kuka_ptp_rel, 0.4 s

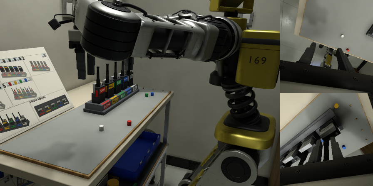R joints 105 28 -115 66 -70 80 46, 563 -208 954, 0 0 -100, -22 -98 0, 23. L joints 101 77 -82 118 -79 105 62, 350 336 1039, 0 0 -100, 33 -94 0, 54. Torso joints 393. Base. Camera -120 833 1180, 48 -83 -28, -86 -51 4

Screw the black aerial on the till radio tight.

R: PTP_REL {A1 -1.20, A2 0.57, A3 2.71, A4 0.30, A5 -2.12, A6 1.31, A7 -49.12}
R: GRIP(9.8)
L: PTP_REL {A1 0.09, A2 -0.05, A3 0.06, A4 -0.06, A5 0.08, A6 0.12, A7 0.01}
SET_torso({t1 -0.8})
